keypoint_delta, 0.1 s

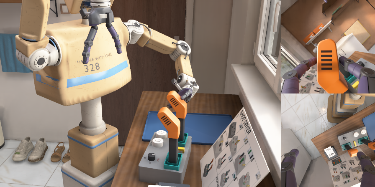R -121 263 983, 0 100 0, 64 0 77, 126, tips 0 -74 146, 0 74 147. L 146 530 1213, -37 -13 -92, -72 66 20, 46, tips 0 32 146, 0 -31 146. Base. Camera 1626, 0 38 93, 100 1 0

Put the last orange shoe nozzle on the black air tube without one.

R500500500 L500500500497502501503497499t500502501i500499500 B500500500
